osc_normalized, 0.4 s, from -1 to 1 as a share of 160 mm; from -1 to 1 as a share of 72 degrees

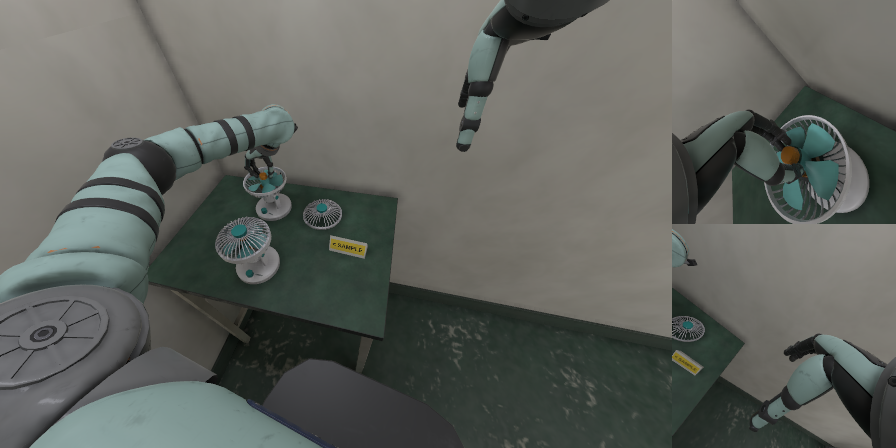R 406 -3 467, 0 0 -100, 100 0 0, 81, tips 13 -10 103, 18 89 104, 3 90 105. L 561 468 149, 0 0 -100, 9 -100 0, 30, tips 13 -18 104, 17 -60 105, 4 -60 105. Base. Camera 119 31 595, 58 26 -77, 37 -93 -4

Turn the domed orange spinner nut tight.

[-0.004, 0.002, 0.001, 0.000, 0.000, 0.000, -1.00, 0.000, 0.000, 0.000, 0.000, 0.000, 0.000, 0.000, 0.000, 0.000, -0.003, 0.004, 0.003, 0.000, 0.000, 0.000, 0.42, -0.003, -0.028, 0.002, 0.000, 0.031, 0.000, 0.000, 0.032, 0.000, 0.000, 0.000, 0.000]
